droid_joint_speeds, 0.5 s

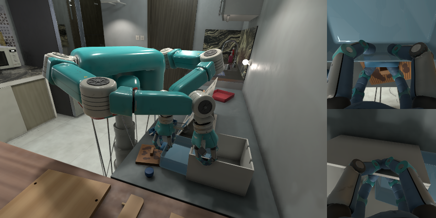R joints 87 14 -73 57 -100 75 71, 568 28 110, 19 14 -97, -97 19 -17, 5, tips 0 -6 122, 6 0 123, 0 13 121, -11 0 120. L joints 97 23 -98 101 -88 65 82, 365 7 57, 0 0 -100, 97 -24 0, 29, tips 0 21 121, 21 0 122, 0 -22 121, -21 0 121. Torso joints 448. Base. Camera 799 -376 504, -69 59 -42, 63 77 4

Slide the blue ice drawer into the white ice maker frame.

[-0.01, -0.01, -0.01, -0.01, 0.00, -0.01, 0.00, 1.00, 0.000, 0.000, 0.000, 0.000, 0.000, 0.000, 0.000, -0.002, -0.002, -0.002, 0.000, 0.001, -0.04, 0.08, -0.09, -0.18, -0.02, -0.01, -0.24, 0.89, 0.000, 0.000, 0.000, 0.000, 0.000, 0.000, 0.000, 0.000, 0.000, 0.000, 0.000, 0.000, 0.006, 0.000, 0.000, 0.000]
